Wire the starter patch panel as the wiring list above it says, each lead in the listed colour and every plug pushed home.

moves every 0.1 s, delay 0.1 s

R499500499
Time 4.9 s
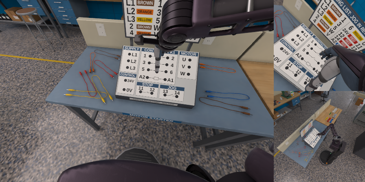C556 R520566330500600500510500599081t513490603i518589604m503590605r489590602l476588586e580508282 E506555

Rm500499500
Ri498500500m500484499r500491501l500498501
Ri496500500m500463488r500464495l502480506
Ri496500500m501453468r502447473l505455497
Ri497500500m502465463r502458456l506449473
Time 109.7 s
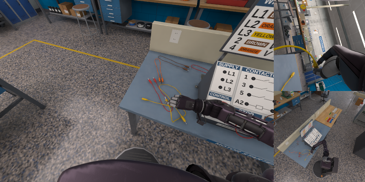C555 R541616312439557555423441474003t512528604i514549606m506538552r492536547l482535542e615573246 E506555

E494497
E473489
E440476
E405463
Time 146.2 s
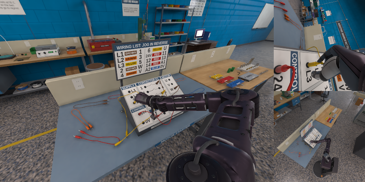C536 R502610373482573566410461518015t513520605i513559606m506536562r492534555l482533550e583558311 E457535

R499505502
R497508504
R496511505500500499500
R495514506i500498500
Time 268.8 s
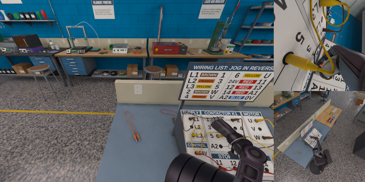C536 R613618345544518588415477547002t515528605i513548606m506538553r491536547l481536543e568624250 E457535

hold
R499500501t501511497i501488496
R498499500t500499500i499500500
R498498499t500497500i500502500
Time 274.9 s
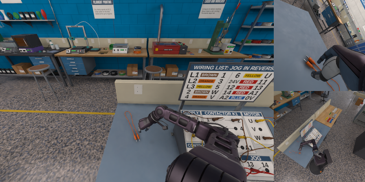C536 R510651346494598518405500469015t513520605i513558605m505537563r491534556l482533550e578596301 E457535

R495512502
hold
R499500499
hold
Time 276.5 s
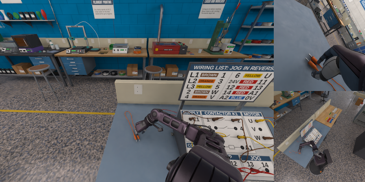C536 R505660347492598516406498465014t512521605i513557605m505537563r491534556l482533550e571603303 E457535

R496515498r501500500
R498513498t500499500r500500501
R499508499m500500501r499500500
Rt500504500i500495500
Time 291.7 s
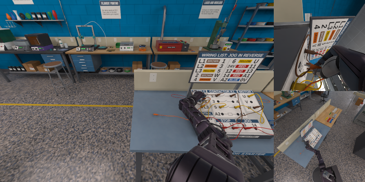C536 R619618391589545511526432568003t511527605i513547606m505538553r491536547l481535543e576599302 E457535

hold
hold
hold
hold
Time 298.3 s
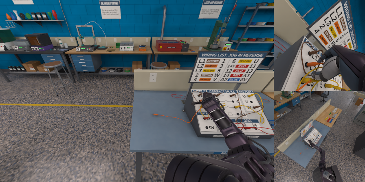C536 R618619387531585542535448578016t513520604i513559605m506537562r491534555l482533549e591594283 E457535

R499504500
R498507502
R498510505
R498512507m500500501
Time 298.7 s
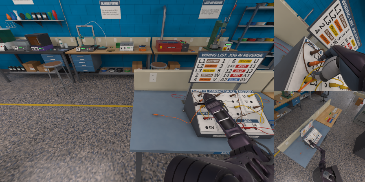C536 R618621387525586545536449578016t513520604i513559605m506537562r491534556l482533550e592593282 E457535

R499516508
R500515507498499500500i501498500
Ri501497501
R501510504m499500500
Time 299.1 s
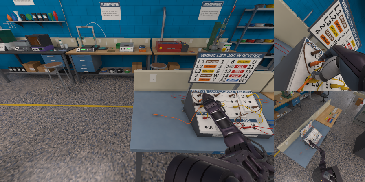C536 R618622391525585547535447577016t513520604i512560605m506537562r491534556l482533550e591595287 E457535

R500506501e504494498
R500499499i501496500
R500497500
R501494505i501496500
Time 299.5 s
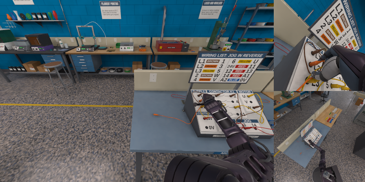C536 R618622389524586546535448578016t513520604i512559606m505537562r491534556l482533550e591593284 E457535

R502492508
R501493507m500500501
Ri500501500
Ri499502499
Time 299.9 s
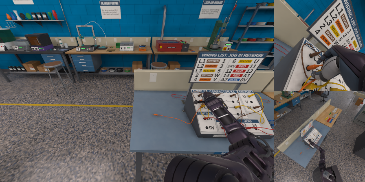C536 R619620391524586545535449579014t513520604i513556606m505536563r491534556l482533550e592590285 E457535

hold
Rm500500499
Ri500501500
hold
R496493496
R491481490500500501500
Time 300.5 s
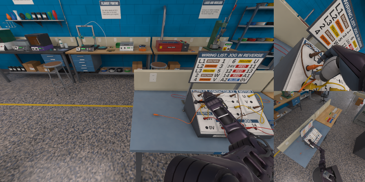C536 R619620391524586545535449579015t513520604i513558605m505536562r491534556l482533550e592590286 E457535

R481471485499500502500i499501501e506499485
R468467484499498505500e504503486
R457470486499497507500
R450475490498497507500
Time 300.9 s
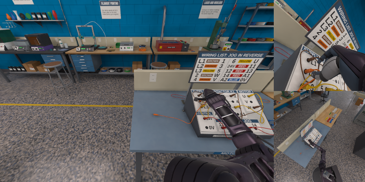C536 R612610386521587544536451579015t513520604i512559606m505536562r491533556l482533550e594590280 E457535

R447479493498497507500
R445482495498497508500
R445488496498497508500e498497511
R444494496498497508500e497497512
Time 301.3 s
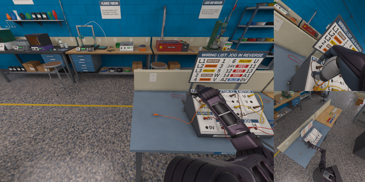C536 R592601382510590543537456582015t513520604i512559606m505536562r491533556l482533550e593591280 E457535

R443501496498497508500e495500513
R444507496498497508500e496498513
R445514496498497507500e496497513
R447520496498497507500e494500513
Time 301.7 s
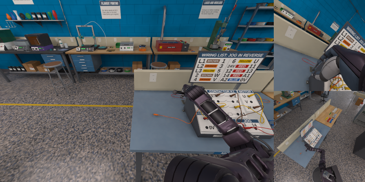C536 R569601380499591541539463584015t513520604i512559606m505536562r491533556l482533550e592590285 E457535

R450525496498497508500e492505512
R453530496498496508500e491507512
R455533496498496508500e490508511
R456535497498497508500
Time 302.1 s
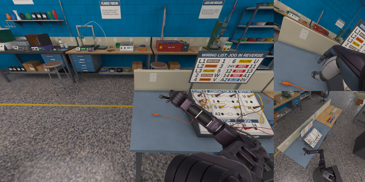C536 R549611378488592538539469587015t513520604i512559606m505536562r491533556l482533550e589591290 E457535

R458536497498497508500
R458538496498497507500
R459538496498497507500
R459538496498497508500e475530502
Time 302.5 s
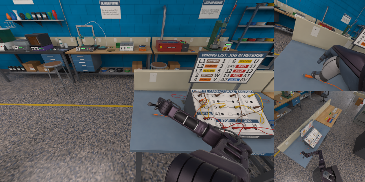C536 R531626377477591535538475589015t513520604i512559606m505536562r491533556l482533550e583597294 E457535

R460535496499497507500
R463532496499497506500
R472523497499498505500
R486511498
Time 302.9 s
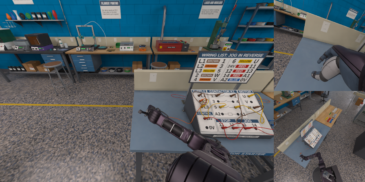C536 R515640375467589532537481591015t513520604i512559606m505536562r491533556l482533550e573609295 E457535

hold
hold
hold
hold
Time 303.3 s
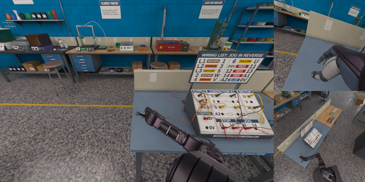C536 R512643375465588531537482591015t513520604i512559606m505536562r491533556l482533550e570612294 E457535

R500500500
hold
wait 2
B499497500
B495490500
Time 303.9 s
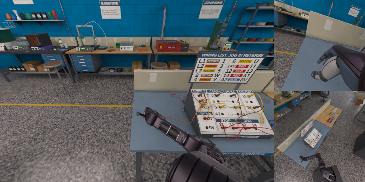C536 R512643375465588531537482591015t513520604i512559606m505536562r491533556l482533550e570611294 E457535

B490480501
B485468501
B481458501
B477451501
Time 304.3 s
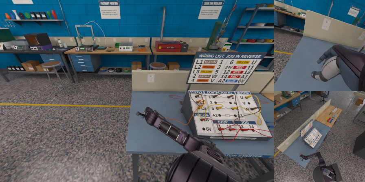C536 R513643375465588531537482591015t513520604i512559606m505536562r491533556l482533550e569611294 E457535

B475446501
B474443501
B473442501
B473444501
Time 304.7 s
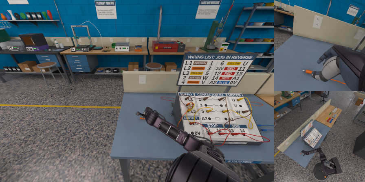C536 R512643375465588531537482591015t513520604i512559606m505536562r491533556l482533550e567611293 E457535

B475447501
B479454501
B483463501
B487472501
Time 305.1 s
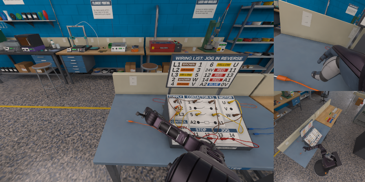C536 R511644375464588531537483591015t513520604i512559606m505536562r491533556l482533550e567612293 E457535

B492483501
hold
hold
hold
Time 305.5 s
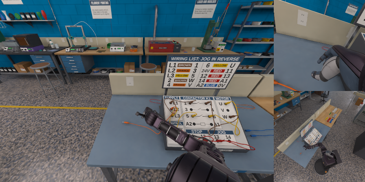C536 R511643375464588531536482591015t513520604i512559606m505536562r491533556l482533550e569612294 E457535

hold
hold
hold
hold
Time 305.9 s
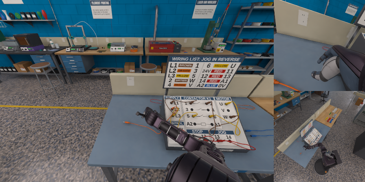C536 R512644375464588531537482591015t513520604i512559606m505536562r491533556l482533550e570611294 E457535

hold
R485502497499497504500
R470506494498494508500
R457509493497491512500
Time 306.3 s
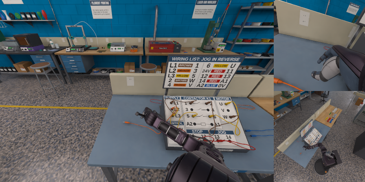C536 R508644374461587529535485592015t513520604i512559606m505536562r491533556l482533550e569612295 E457535

R451511492496490514500
R451515493496490515500
R456520493496490514500
R470525495497492511500
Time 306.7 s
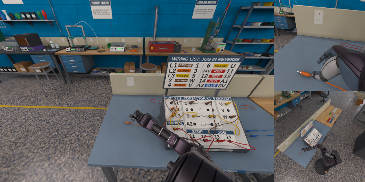C536 R489649371442579518524495597015t513520604i512559606m505536562r491533556l482533550e561617295 E457535

R485526497498494508500e493504500
R495518499e498501501
R499507499e500499501
hold
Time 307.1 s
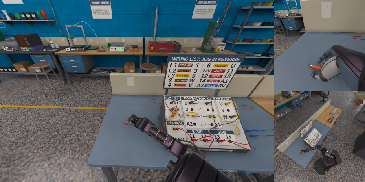C536 R483658370433574512517500599015t513520604i512559606m505536562r491533556l482533550e557620295 E457535

hold
hold
hold
R498506507502501500500t500501500i500499499
R496512514504501500500i500498499
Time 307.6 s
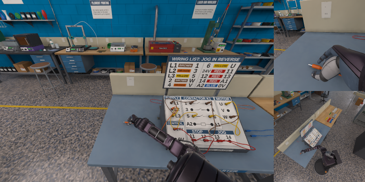C536 R483658370433574512517500599015t513520604i512559606m505536562r491533556l482533550e557620295 E457535

R495516514504501500500
R496516510503501500500
R498516504t500506499i501495499r500500499
R500514501t500501500i501500500
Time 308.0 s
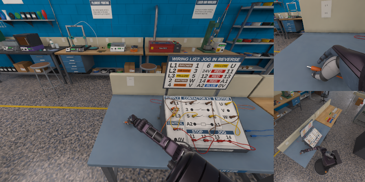C536 R482664375433573516518496598014t513521604i512557605m505536562r491533556l482533550e551622295 E457535

R500509499t501507499i501494499
Rt498498501i499502501
Rt496502501i499498501
Rt496502501i499498501
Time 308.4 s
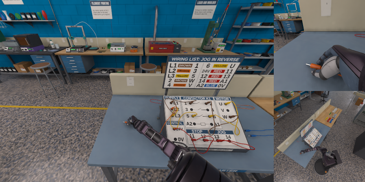C536 R481667376433572517519495598008t516525604i514554605m505536562r491533555l482533550e549623296 E457535

Rt496504500i500497500
Rt496506500i500495500
Rt496507499i500494500
Rt496506499
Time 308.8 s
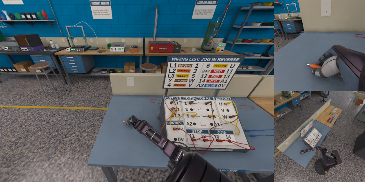C536 R481666376433572517519495598005t516527605i513552606m505536562r491533555l482533550e549623296 E457535

Rt497506498i501494498
Rt499515494i503486494m500500498r500501498l501500499
Rt500523490i504478489m500500497r500500497l501500498
Rt500525489i504475488
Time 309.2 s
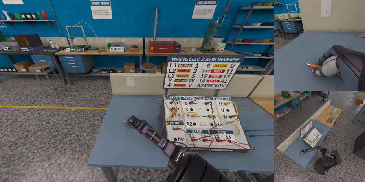C536 R481666376433572517519494598001t516529605i514550606m505536562r491534555l482533550e549623296 E457535

Rm500500497r500500498l500500498
Ri504476489r500500498l500500498
Rm500500497r500500498
Rr500500498l501501498
hold
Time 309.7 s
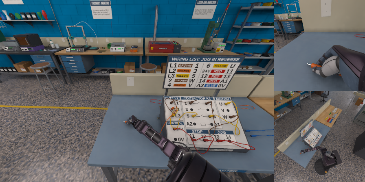C536 R481666376433572517519494598000t516531604i513549605m505537557r492533551l482533546e549623296 E457535

R500502498m500500498r500500498l500500498
R504490497500499497500
R509475496501497495500t499522490i504477489m500500498r500501498l500500498
R517459493504494491500t499519492i503481492m500501498l500501499
R522453489506491488500t499517494i503483493e543469511
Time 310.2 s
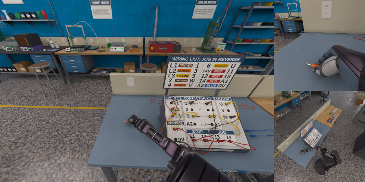C536 R484662375435575516517493598000t515531604i513549606m505537554r492534548l482534544e553621295 E457535

R526451487508489486500t500514495i499485494r500501499e547460513
R528452487507489486500t504515494i496484493l500501499
R529452487507489486500t505518493i500481492r500501499
R529453487507489486500t506521492i502479491r499501500
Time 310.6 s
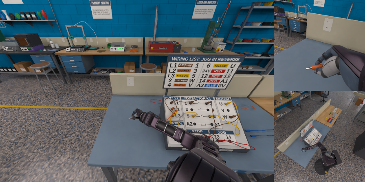C536 R494644371447583516502482598000t509531604i515549606m505538553r492535547l482535543e571607300 E457535

R529454486507489486500t506521491i501479490
R529455485507489486500
R529454485507488485500t508522491
R530456486507488485500e521486475
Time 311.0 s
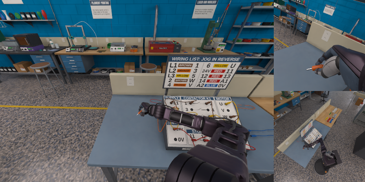C536 R507625366462590519483473595000t507531604i515548605m505538553r491536547l481535542e586585301 E457535

R533457487508489486500e516506468
R536459487508490486500e512515467
R537464488509490485500e507519470
R535469489510491485500e502521474
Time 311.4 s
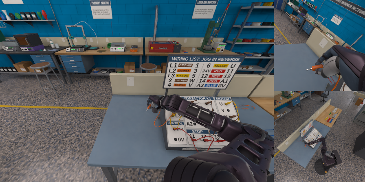C536 R521608361477594524463469588000t507531604i515548605m505538553r491536547l481535542e593583290 E457535

R533475491511493485500e501518476
R532480492512494485500e500516478
R533485494512494485500e502511477
R534488495513494486500e501512475
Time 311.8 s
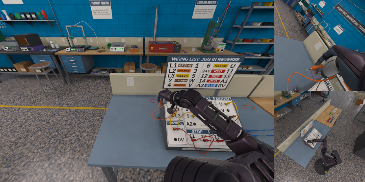C536 R535598358493593537447465578000t507531604i515548605m505538553r491536547l481535542e594591280 E457535

R535491496513494486500t508519493i502483492e499513475
R535496497513494486500t507513497i501489496e498513474
R535501498512494485500t506511497i501490497e495515476
R535505500512495485500e494515476
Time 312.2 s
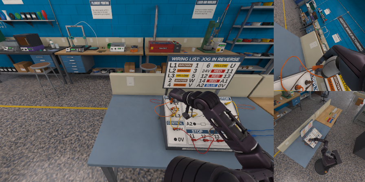C536 R550593357506585553434464566001t507530604i513548605m505538553r491536547l481535542e594596269 E457535

R535509501513495486500
R534513502513494486500t503512496i502489496
R533516503513494485500
R533517504513495485500e494510484
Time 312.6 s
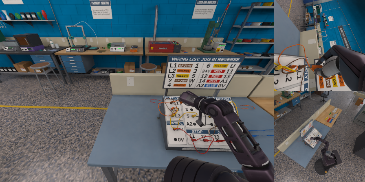C536 R566597358516572568423467554001t509529605i513549606m505538553r491536547l481535542e592600259 E457535

R532519505513495485500e488518490
R530519505513494485500t502512496e488517494
R529520506512494485500e489514498
R529522507512494485500
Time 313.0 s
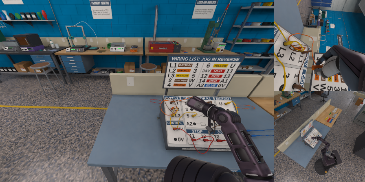C536 R579603360523554581413474542001t509529605i514549606m505538553r491536547l481535542e589605254 E457535

R527524509513494485500
R525526510512494485500t506512497
R518527512510496488500
R511525512507497492500
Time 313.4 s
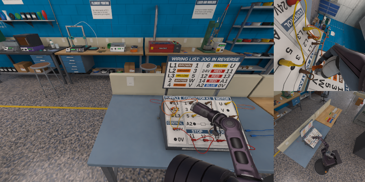C536 R591613364524534591406486531001t508529604i514548606m505538553r491536547l481535542e583612257 E457535

R504515508504498495500t504513496i501489496
R500505503i501490496
hold
hold
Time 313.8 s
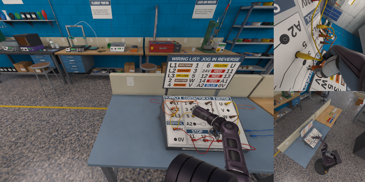C536 R594619367523525594404491527002t509529605i514548606m505538553r491536547l481535542e579616262 E457535

Rt504512496
hold
hold
R497499500
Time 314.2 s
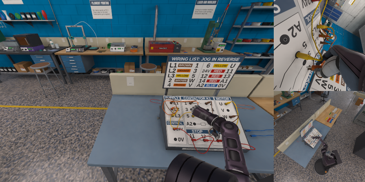C536 R594619368524526594404491527002t510529605i514549605m505538553r491536547l481535542e579616262 E457535

hold
R498500500
hold
hold
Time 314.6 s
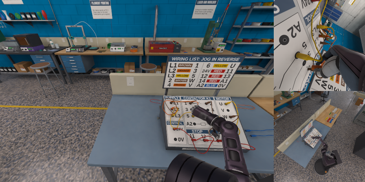C536 R594619368524526594404491527002t510529605i514549605m505538553r491536547l481535542e579616262 E457535

hold
R499499500500498505500
R499499499501495509500
R499499499501493511500
R499500499501493511500
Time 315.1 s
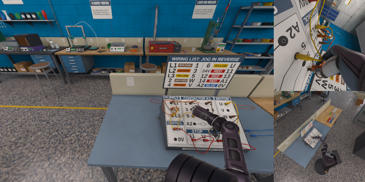C536 R594619368519527594404485524002t510529605i514549605m505538553r491536547l481535542e579616263 E457535

R499501500501495509500
R498502501501497506500
hold
Rt502512497
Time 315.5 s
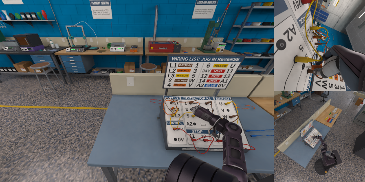C536 R594620368509527596405472516002t510529605i514549605m505538553r491536547l481535542e578616267 E457535

hold
hold
R499500499
R499501499
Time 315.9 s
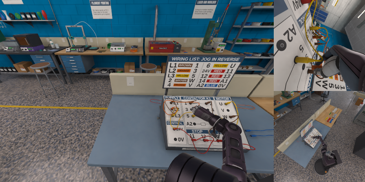C536 R594620368508527596405472516002t509529605i514548605m505538553r491536547l481535542e578616267 E457535

R499501500
R498502501
R498503502
R499504502
